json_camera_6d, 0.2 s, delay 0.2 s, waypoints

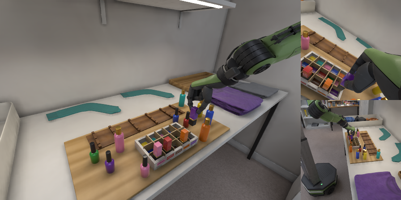R 162 31 495, -12 91 40, -60 -39 70, 7, tips 16 33 124, 16 63 125, 7 45 63, -10 43 56. Base. Camera 418, 3 -89 -45
{"arm": {"position": [0.162, 0.031, 0.495], "rotation": [-0.795, 0.160, -0.586, -0.596, -0.389, 0.702], "gripper": 0.007, "thumb": [0.016, 0.033, 0.124], "index": [0.016, 0.063, 0.125], "middle": [0.007, 0.045, 0.063], "ring": [-0.010, 0.043, 0.056]}, "base": [0.000, 0.000, 0.000]}

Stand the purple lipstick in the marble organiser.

{"arm": {"position": [0.161, 0.067, 0.514], "rotation": [-0.804, 0.146, -0.576, -0.582, -0.392, 0.713], "gripper": 0.000, "thumb": [0.018, 0.048, 0.120], "index": [0.018, 0.048, 0.120], "middle": [0.007, 0.044, 0.063], "ring": [-0.010, 0.042, 0.056]}, "base": [0.000, 0.000, -0.001]}
